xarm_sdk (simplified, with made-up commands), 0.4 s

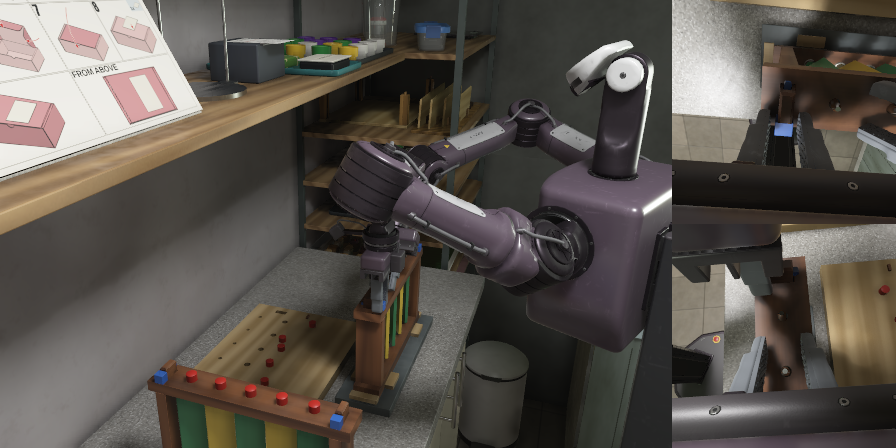R 425 156 235, -25 57 -78, 91 41 0, 30. L 376 223 235, -1 0 -100, 40 -92 0, 24. Base. Camera -315 1049 828, 65 -66 -37, -71 -70 0
right.set_servo_cartesian([425.1, 155.8, 234.7, 179.8, -38.6, 114.1])
right.set_gripper_position(235)
left.set_servo_cartesian([375.5, 223.1, 235.5, -179.8, 0.6, 23.6])
left.set_gripper_position(188)
base.move(0.0, 0.0, 0.0)

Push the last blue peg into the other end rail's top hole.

right.set_servo_cartesian([425.2, 155.7, 235.8, 179.9, -37.8, 113.5])
right.set_gripper_position(236)
left.set_servo_cartesian([376.0, 223.8, 245.3, -180.2, 0.4, 23.1])
left.set_gripper_position(183)
